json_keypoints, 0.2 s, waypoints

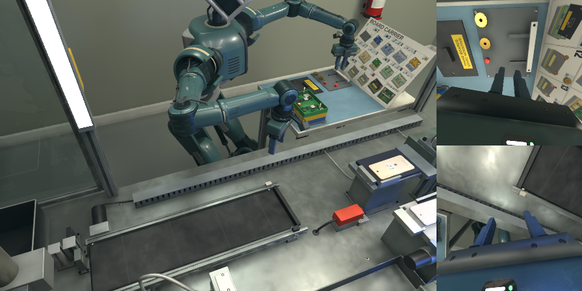R 401 -323 160, 0 -1 -100, -14 -99 1, 60. L 500 462 65, 1 -2 -100, 86 51 0, 21. Base. Camera 555 -1099 894, -31 65 -69, 90 43 -1
{"right": {"points": [401.4, -322.3, 279.5, 406.7, -283.4, 159.3, 395.5, -362.7, 159.8]}, "left": {"points": [498.8, 463.8, 185.0, 517.2, 472.2, 65.0, 482.3, 451.6, 65.0]}, "base": [0.0, 0.0, 0.000]}

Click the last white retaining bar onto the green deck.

{"right": {"points": [401.5, -322.1, 279.9, 406.7, -283.0, 159.7, 395.7, -362.2, 160.1]}, "left": {"points": [515.3, 520.7, 150.0, 531.7, 534.0, 30.0, 501.9, 505.2, 29.9]}, "base": [-0.5, 0.2, 0.000]}
